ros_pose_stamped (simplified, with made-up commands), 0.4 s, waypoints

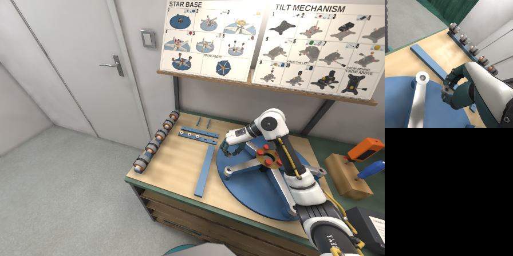R 460 -284 123, 1 0 -100, 32 95 0, 15, tips 15 32 124, 24 62 125, 6 62 125, -10 43 56, -22 41 51. Base. Head -13 35. Camera 138 -24 608, 72 -18 -67, -22 -98 2
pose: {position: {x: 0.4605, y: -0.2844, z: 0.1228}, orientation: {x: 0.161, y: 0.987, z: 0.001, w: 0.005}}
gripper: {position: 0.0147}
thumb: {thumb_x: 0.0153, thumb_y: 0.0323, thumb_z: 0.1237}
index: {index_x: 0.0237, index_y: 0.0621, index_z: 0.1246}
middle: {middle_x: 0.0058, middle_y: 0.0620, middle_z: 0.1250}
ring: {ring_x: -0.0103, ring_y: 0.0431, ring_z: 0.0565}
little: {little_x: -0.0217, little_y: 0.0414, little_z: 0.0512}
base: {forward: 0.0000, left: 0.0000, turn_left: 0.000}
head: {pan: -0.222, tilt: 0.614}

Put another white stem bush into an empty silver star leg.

pose: {position: {x: 0.4014, y: -0.2580, z: 0.1224}, orientation: {x: 0.111, y: 0.994, z: 0.004, w: 0.000}}
gripper: {position: 0.0002}
thumb: {thumb_x: 0.0163, thumb_y: 0.0463, thumb_z: 0.1197}
index: {index_x: 0.0228, index_y: 0.0562, index_z: 0.1226}
middle: {middle_x: 0.0058, middle_y: 0.0549, middle_z: 0.1220}
ring: {ring_x: -0.0101, ring_y: 0.0431, ring_z: 0.0554}
little: {little_x: -0.0210, little_y: 0.0406, little_z: 0.0515}
base: {forward: 0.0000, left: -0.0001, turn_left: 0.000}
